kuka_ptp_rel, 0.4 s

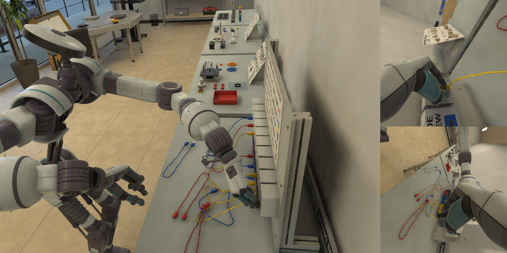R joints 90 106 -68 120 136 -46 -105, 532 -475 1144, 65 4 -76, 1 100 6, 8, tips 21 38 153, 23 79 155, 8 54 93. L joints 106 -8 -87 52 65 -37 -29, 907 -366 1040, 63 1 -78, -8 99 -6, 1, tips 25 -41 153, 26 -70 155, 9 -55 78. Torso joints 482. Base. Camera 837 -1181 1830, -15 85 -50, 99 14 -6

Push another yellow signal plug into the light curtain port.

R: PTP_REL {A1 0.02, A2 0.10, A3 0.05, A4 0.17, A5 -0.04, A6 0.04, A7 0.08}
R: GRIP(8.6)
L: PTP_REL {A1 0.07, A2 0.72, A3 -0.18, A4 1.84, A5 -1.28, A6 -0.36, A7 1.82}
L: GRIP(0.0)
